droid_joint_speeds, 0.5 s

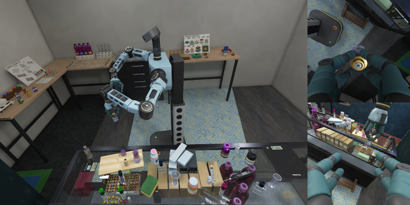R joints 101 39 -114 102 -5 38 162, 428 51 1108, -18 92 -35, 94 27 23, 65, tips 19 -41 131, 19 41 131, -19 41 131, -19 -40 131. L joints 52 66 -41 111 -97 104 67, 440 309 1052, 1 -7 -100, 87 48 -2, 4, tips 20 9 129, 19 -12 130, -19 -12 130, -19 11 130. Torso joints 762. Base. Camera 161 1226 1786, -3 -81 -59, -99 9 -8

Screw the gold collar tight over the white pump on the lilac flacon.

[-0.71, -0.70, 0.28, -0.83, 0.31, 0.09, -0.23, 0.42, 0.000, 0.000, 0.000, 0.000, 0.000, 0.000, 0.000, 0.000, 0.000, 0.000, 0.000, 0.000, 0.19, -0.22, -0.20, 0.06, -0.01, 0.02, 0.76, 1.00, 0.000, 0.000, 0.000, 0.000, 0.000, 0.000, 0.000, 0.000, 0.000, 0.000, 0.000, 0.000, -0.001, 0.000, 0.000, 0.000]
